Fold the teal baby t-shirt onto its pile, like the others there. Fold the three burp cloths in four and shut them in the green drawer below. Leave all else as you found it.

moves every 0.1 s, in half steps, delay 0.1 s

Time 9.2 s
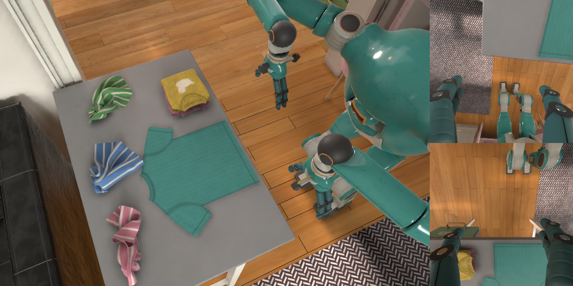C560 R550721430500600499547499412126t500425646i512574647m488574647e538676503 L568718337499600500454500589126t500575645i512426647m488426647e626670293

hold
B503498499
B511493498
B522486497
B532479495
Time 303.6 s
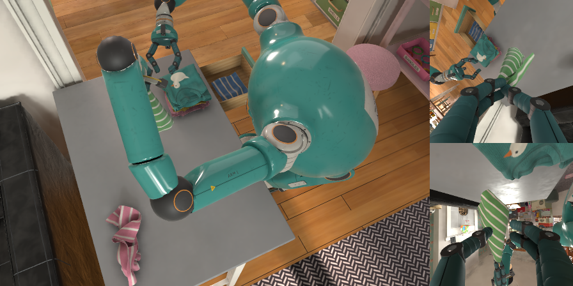C560 R462713438508534406600500508028t500477645i512522646m488522647e511685544 L459670382496591542470539413000t500507644i512499645m488499645e488665308

B494492574
B494492573
B494492569
B495493561
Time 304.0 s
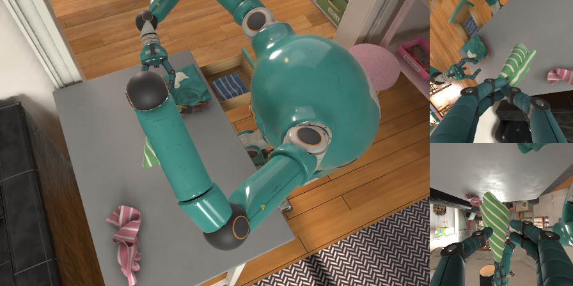C560 R461713417528534410596500530028t500477645i512522646m488522647e487685531 L471670361487591541490539409000t500507644i512499645m488499645e515665296

B496494552
B497496540
B498498526
hold
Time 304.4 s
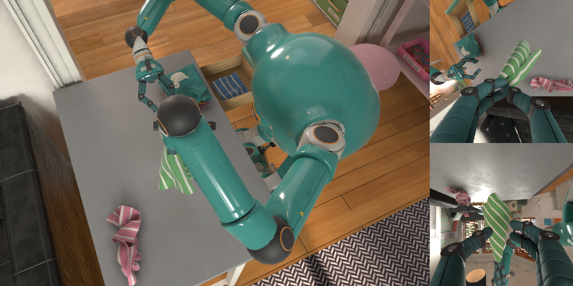C560 R463713405539534414591500541028t500477645i512522646m488522647e474685521 L480670351482591539501539408000t500507644i512499645m488499645e532665291

hold
hold
hold
hold
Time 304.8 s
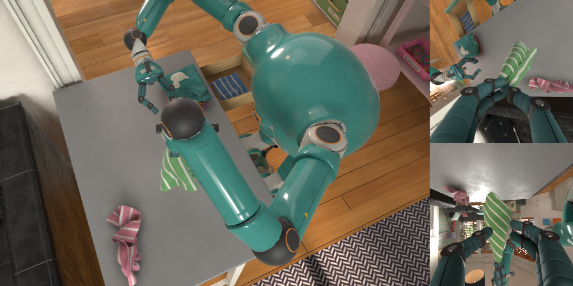C560 R463713405539534414591500541028t500477645i512522646m488522647e474685521 L480670350482591539501539408000t500507644i512499645m488499645e532665291

hold
hold
hold
hold
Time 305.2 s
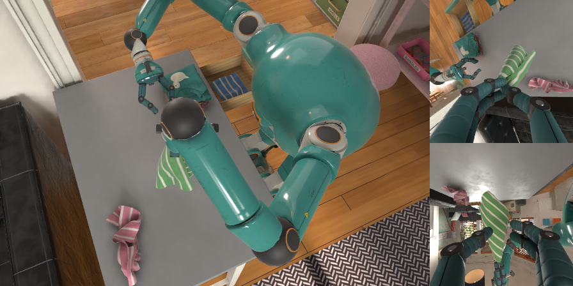C560 R463713405539534414591500541028t500477645i512522646m488522647e474685521 L480670350482591538501539408000t500507644i512499645m488499645e532665291

hold
hold
hold
hold
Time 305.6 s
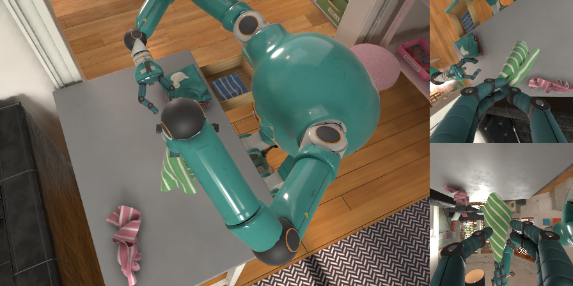C560 R463713405539534414591500541028t500477645i512522646m488522647e474685521 L480670350482591538501539408000t500507644i512499645m488499645e532665291

hold
hold
hold
hold
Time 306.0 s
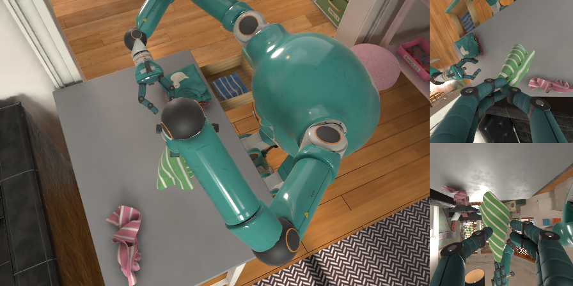C560 R463713405539534414591500541028t500477645i512522646m488522647e474685521 L480670350482591538501539408000t500507644i512499645m488499645e532665291

hold
hold
hold
hold
